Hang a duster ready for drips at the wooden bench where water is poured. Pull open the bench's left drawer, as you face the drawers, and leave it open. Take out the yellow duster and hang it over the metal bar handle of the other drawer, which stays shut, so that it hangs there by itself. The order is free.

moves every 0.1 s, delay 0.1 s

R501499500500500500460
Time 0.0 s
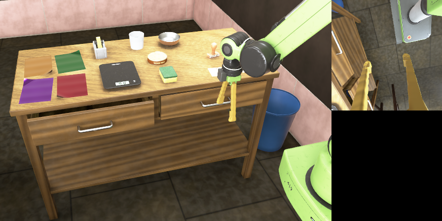C538 R557691495500600500526500403096e624530427

R496501501500500500460
R489503503501500500460
R477506505502500501500
R464508507502500501460
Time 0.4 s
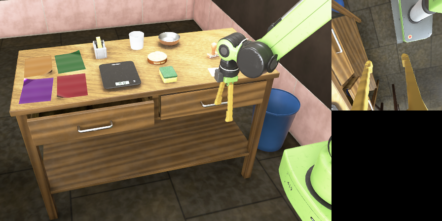C538 R554692495500600501526501403085e623530428

R454511508503500501460
R449512509503500501460
R449512509504500502467
R446513510504500502500
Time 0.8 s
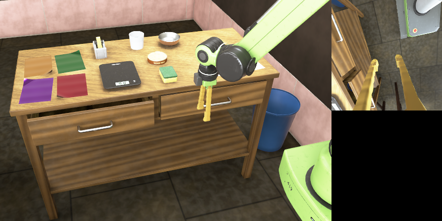C538 R535697499499600505526505403049e611533436

R447513510503500502500
R448513510503500502500
R447513510504500502500
R447512509504500502500
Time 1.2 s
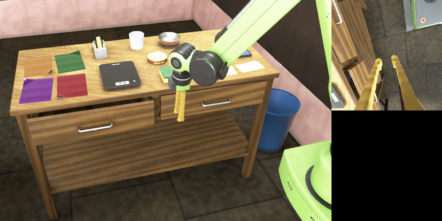C538 R512703503498599511525511404030e595540444

R448512509504500502500
R448513509504500502500
R447513509504500502500
R447512510503500502500
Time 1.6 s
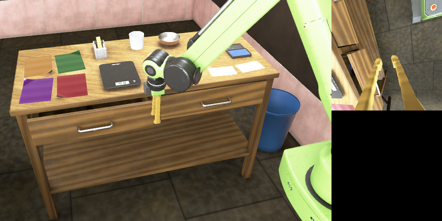C538 R490709507497599517525517405030e580547448

R448512509503500502500
R447512509504500502500
R447513509504500502500
R447513509504500502500
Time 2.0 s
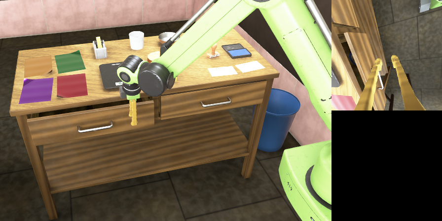C538 R468715510496598521525522406030e566558451

R447513510504500502500
R448512509504500502500
R451511509504500502500
R453511509504500502500
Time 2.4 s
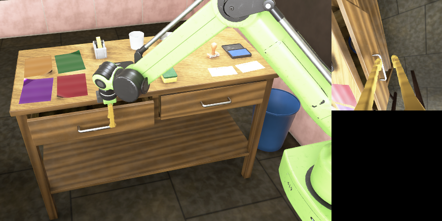C538 R445720515495596527524527407030e552570453

R464508506
R477505505502500502500
R488502503
hold
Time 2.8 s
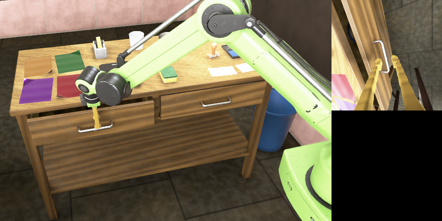C538 R432724517493595530523531408030e543581454

R500499500
hold
hold
hold
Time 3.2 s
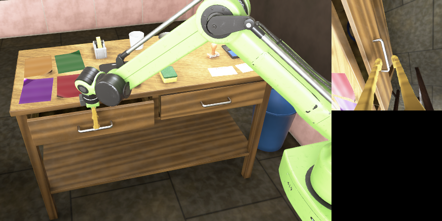C538 R431724517493595530523531408030e543581454

hold
R501498501
hold
hold
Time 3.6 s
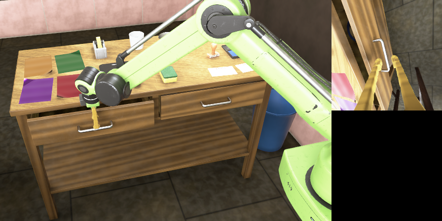C538 R431724517493595530523531408030e543581454

R501499500
hold
R501501501
R500509504500499500500
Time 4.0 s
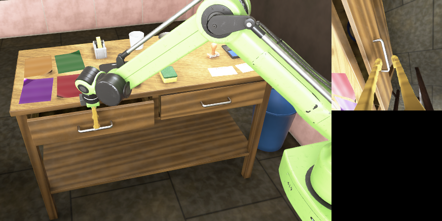C538 R431724517493595530523531408030e543581454

R498519507
R497526510
R497528511
R498525510
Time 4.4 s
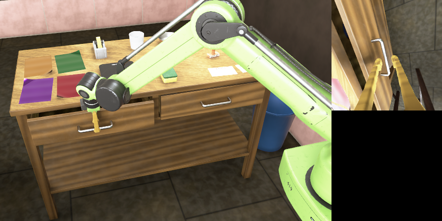C538 R430733520493595530524531408030e540586456

R498521508
R499517506
R499514505
R500508503
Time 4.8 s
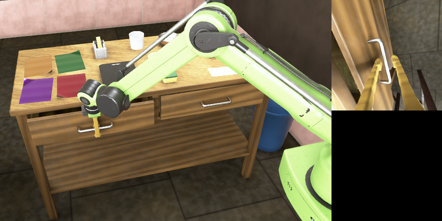C538 R430742523493595530524531408030e537594459

hold
R500499500
hold
hold
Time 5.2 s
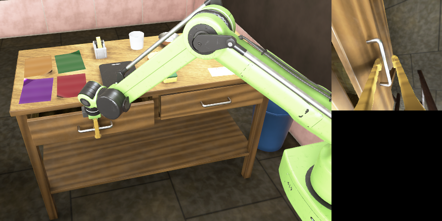C538 R429743524492595530524531408030e536595460

R501499500500499500470
hold
hold
hold
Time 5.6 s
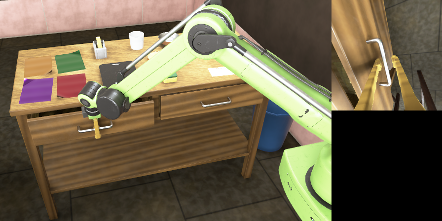C538 R429743524492595530525531408029e536595460

hold
hold
hold
hold
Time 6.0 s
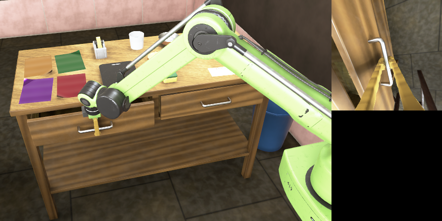C538 R429743524492595530525531408007e536595460

R501500499
hold
hold
hold
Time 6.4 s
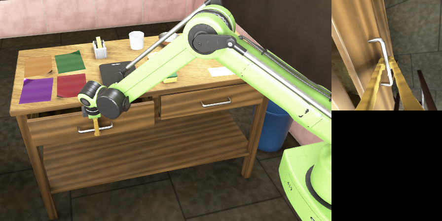C538 R429743524492595530525531408006e536595460

R502500497
R504500489
R507500479
R510500467
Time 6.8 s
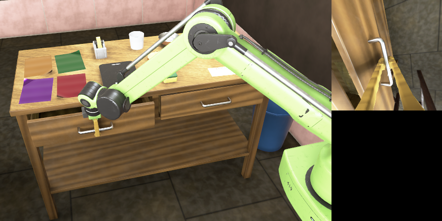C538 R430743522492595530525531408006e536595459

R512500458
R513500454
R513500453499500500500
R513500453
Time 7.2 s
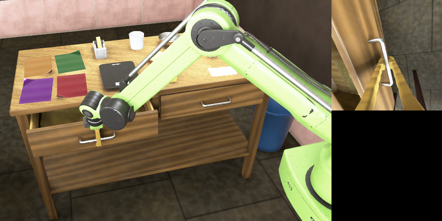C538 R434743506492595530524531408006e537589452

R513500453
R513500452
R513500454
R513500452
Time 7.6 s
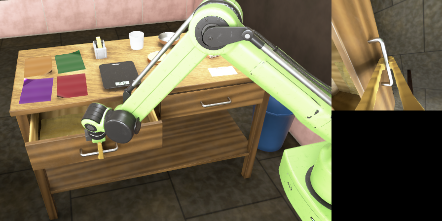C538 R439743487492595530524531408006e538583443

R513500452
R512500454
R511500456
R509500465
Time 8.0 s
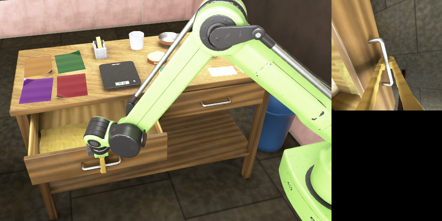C538 R444743469492595530523531408006e538579434

R506501475499499500500
R502501487
R500501494
hold
